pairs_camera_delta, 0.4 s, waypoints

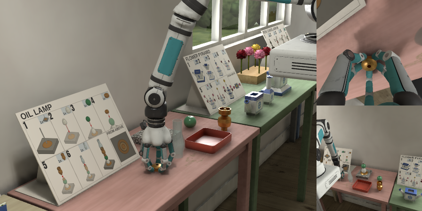R -4 209 1608, 2 96 29, 90 11 -42, 34, tips 0 -24 146, 23 -7 147, 14 20 146, -15 21 146, -24 -8 146. Camera 687, -1 -96 -29

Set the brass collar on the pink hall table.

position x=+1 y=-1 z=+0 grip=+2 thumb thumb_x=+0 thumb_y=-1 thumb_z=+0 index index_x=+1 index_y=+0 index_z=+0 middle middle_x=+0 middle_y=+1 middle_z=+0 ring ring_x=-1 ring_y=+0 ring_z=+0 little little_x=-1 little_y=+0 little_z=+0
